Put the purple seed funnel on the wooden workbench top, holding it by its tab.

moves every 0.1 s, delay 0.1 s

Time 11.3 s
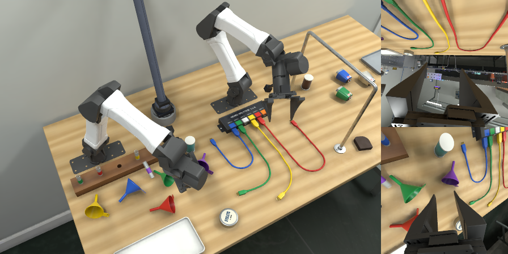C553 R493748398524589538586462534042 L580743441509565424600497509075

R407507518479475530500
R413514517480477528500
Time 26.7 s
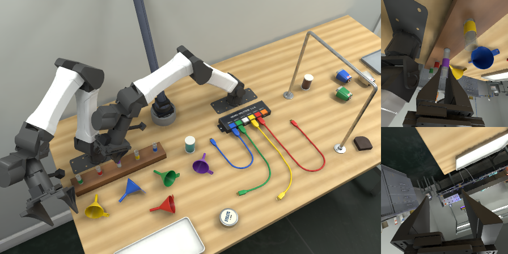C553 R412741345545563437589476540075 L433751406457581461571504429014

L496500500
L496503500
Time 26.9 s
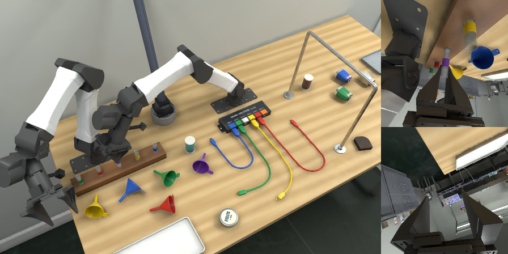C553 R412741345545563437589476540075 L433751406456581461571504429014

L496505500
L496508500
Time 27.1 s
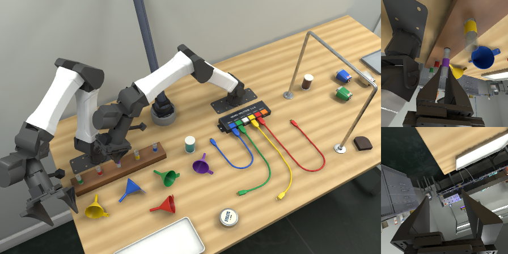C553 R412741345545563437589476540075 L433751406456580460571504429014

L497510501499500501500
L498511502500500500500
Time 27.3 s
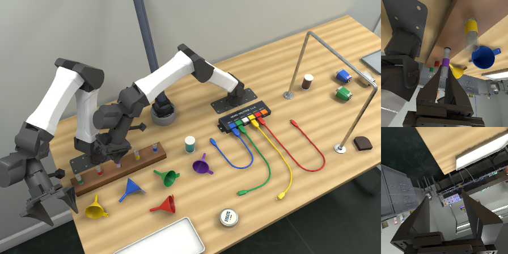C553 R412741345545563437589476540075 L432751406455580460571504429014

L498512502
hold
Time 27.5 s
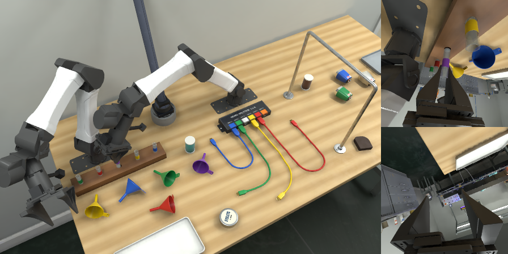C553 R412741345545563437589476540075 L432751405455579459571504429014

L499513503
hold
hold
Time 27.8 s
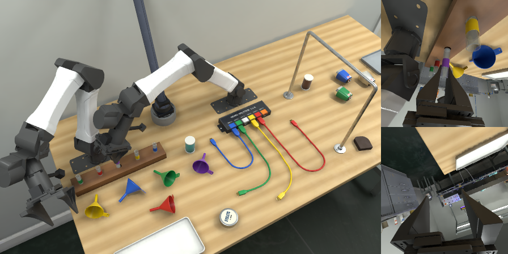C553 R412742345545563437589476540075 L432751405454579459571504429014

hold
hold
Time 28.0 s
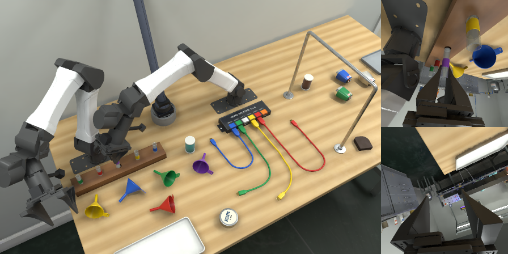C553 R412742345545563437589476540075 L432751405454579459571504429014

L504509506502500498500
L507506508502500497500
L508505509
L509505509
L509505510
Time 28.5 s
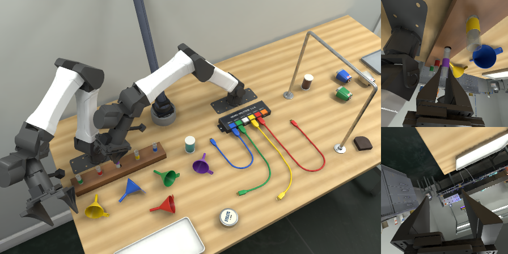C553 R412742345545563437589476540075 L432751405454579459571504429014

L510505510503500496500
L510506511
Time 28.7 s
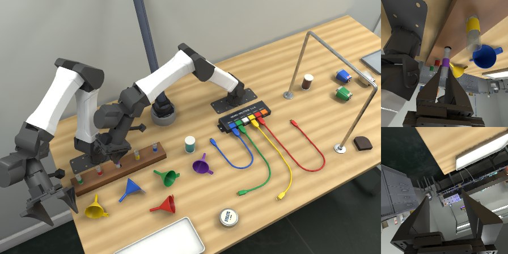C553 R412742345545563437589476540075 L432751405454578459571504429014

hold
L510506511
hold
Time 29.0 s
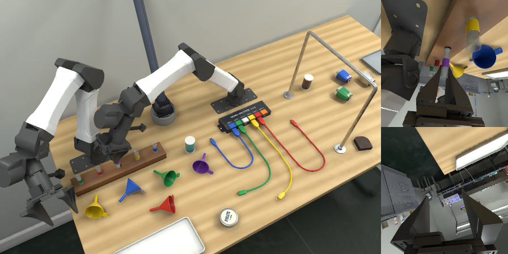C553 R412742345545563437589476540075 L432751405454578459571504429014

L510506510
hold
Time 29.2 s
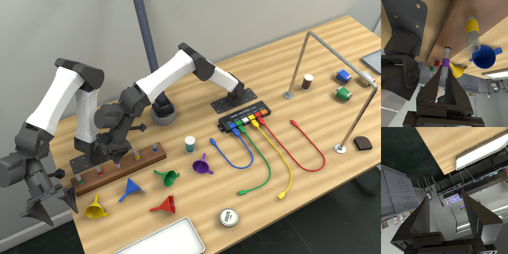C553 R412742345545563437589476540075 L432751406454578459571504429014

hold
hold
hold
L509505510
hold
L510504511
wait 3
